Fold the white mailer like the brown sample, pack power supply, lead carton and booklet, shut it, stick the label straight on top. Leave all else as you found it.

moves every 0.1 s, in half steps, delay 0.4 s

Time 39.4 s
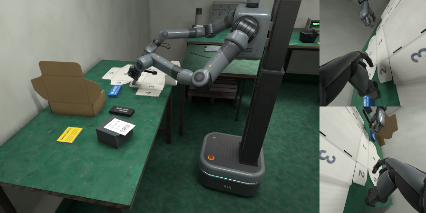C533 R472657658455589513445484418029t517515608i527578609m506544575r487540567e592608670 L454657570455589506518516403029t517485608i527423609m506456575r487460566e551622493

R499512490 L503512511
R497508485t501500500 L504510516
R495506485 L502510517t503500500
R495504488 L503506515
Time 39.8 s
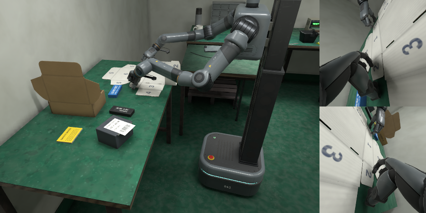C533 R471665656456589513445484418029t517515608i527578609m506544575r487540567e591611667 L453665570454589507517516403029t517485608i527423609m506456575r487460566e551623495

R497494489 L502498513
R496482486t503500500 L504486514t504500500
R495468485e503488511 L504470516
R496458479t503503499 L505456519t504498499
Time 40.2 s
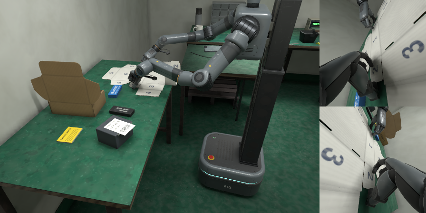C533 R471666654455589513445485418029t516515608i527578609m506544575r487540567e590611666 L454666572453588506517516403029t515485608i527423609m506456575r487460566e551624496

R496454470 L507452527t504496498
R493456464t504505498 L509454536
R491464456 L511462545t504495498
R490472450t505505497 L511472553t505494497
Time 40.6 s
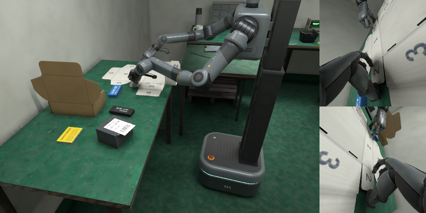C533 R470662653456589514445485418032t516512609i527578609m506544575r487540567e591609668 L454662573454589506517515403032t516488609i527423609m506456575r487460566e550623496

R488484445t504504498 L511484557
R487494446t503501500i500498500 L511494557t503499500i500502500
R488506449494502503500t501501500 L511506553507500500500t501499500i500503499
R491506456489502507500t499503500i500496499m500500497r500500498 L509504544514500504500t499497501i500505499m500500497r500500498
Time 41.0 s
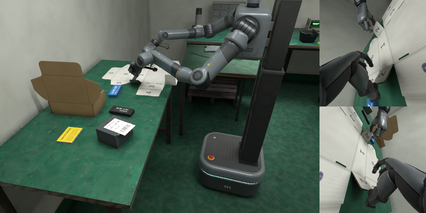C533 R470652648455588514445485418030t516514608i527578609m506544575r487540567e590608669 L455653578453588506517516403031t516486608i527423609m506456575r487460566e549622498

R498512460484500512500t499504500r500500497 L513512538520500505500r500500497
R499518462479500516500t499506499i499495498m500500497r500500497 L513518533525500505500t499494499i499505499m500500497r500500497
R496530470477500516500t500506500i500495499m500500497r500500497 L509528528528500504500t500494499i500505499m500500497r500500497
R496538475475500515500t500503500i500498500m500500497r500500497 L508538526529500505500t500497499i500502500m500500497r500500497
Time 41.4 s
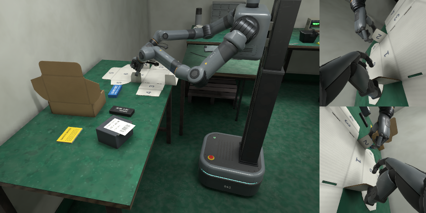C533 R467650637455589512445483418026t519517607i527576609m506544575r487540567e588609666 L457650589454588508517517403026t519483607i527425609m506456575r487460566e547622504

R499544481478500515500t500502500i500499500m500500497r500500497 L508544518528500504500t500498500i500502500m500500497
R501544487478500515500t500503500i500498500m500500497r500501498 L507544511526500503500t500498500i500502500m500500498r500499498
R501536494t500503500i500497500 L502536504517498503500t500497500i500504500m500500498
R499518497t501504499i500496499m500500498r500501499 L500520500503500502500t500501501i500499501m500500506r500500506
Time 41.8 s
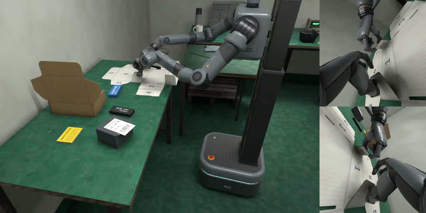C533 R466655628445584498448464423017t518523607i526570607m506544571r487540563e591616661 L460655598451583525516537408017t518477607i526431607m506456570r487460562e553628506

R498492503508500493500t501497501i500501501m500500506r500500506 L497494498489502498500t501503501r500501507
R496462511517500487500t502493502i500505502 L492464491478500494500t502506502i500495501e493496508
R498446527526500483500t501491502m500500506r500499505 L486446476471500495500t502507502i500496501m500500502e483488502
R506450538529500482500t501493501m500500503r500499502 L490450462466500494500t501506501
